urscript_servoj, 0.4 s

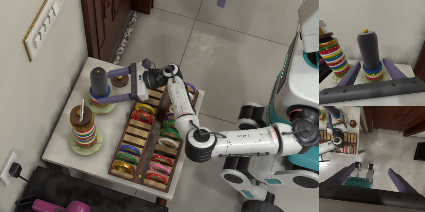R joints 150 13 -116 60 145 -113 45, 408 -109 397, 0 0 -100, 0 -100 0, 128. L joints 92 30 -106 90 19 -78 -78, 714 229 98, 87 35 -34, 38 -93 0, 87. Torso joints 216. Base. Camera 337 941 1531, 10 -45 -89, -94 -33 6
servoj([2.6260, 0.2182, -2.0193, 1.0386, 2.5326, -1.9735, 0.7826]) # right
rq_move(0) # right
servoj([1.6034, 0.5222, -1.8495, 1.5794, 0.3369, -1.3584, -1.3693]) # left
rq_move(82) # left
set_torso([0.216])
set_base([0.000, 0.000, 0.0000])

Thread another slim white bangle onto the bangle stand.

servoj([2.6269, 0.2196, -2.0192, 1.0403, 2.5327, -1.9733, 0.7830]) # right
servoj([1.6098, 0.5154, -1.8255, 1.5940, 0.3801, -1.3988, -1.3665]) # left
